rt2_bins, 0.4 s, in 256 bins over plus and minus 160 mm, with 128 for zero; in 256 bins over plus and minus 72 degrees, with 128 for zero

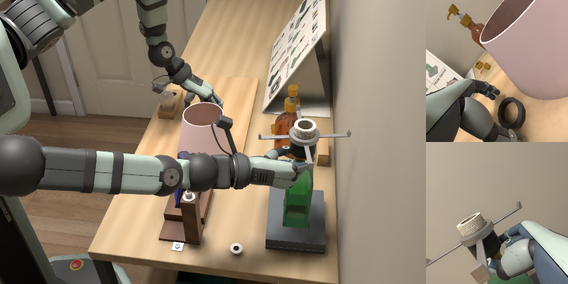R 662 244 987, 25 95 -20, 97 -25 -1, 14, tips 13 21 104, 13 58 105, 5 38 53, -8 36 47. L 312 479 821, 1 -1 -100, -95 -32 -1, 70, tips 12 2 104, 20 -80 105, 5 -81 105, -9 -33 55. Base. Camera 829 -372 1545, -38 67 -64, 89 46 -5

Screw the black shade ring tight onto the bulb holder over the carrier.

0 128 128 128 128 128 128 255 128 128 128 128 128 128 128 128 128 128 128 128 128 128 115 128 128 128 35 128 128 128 128 128 128 128 128 128 128 128 128 128 128 128
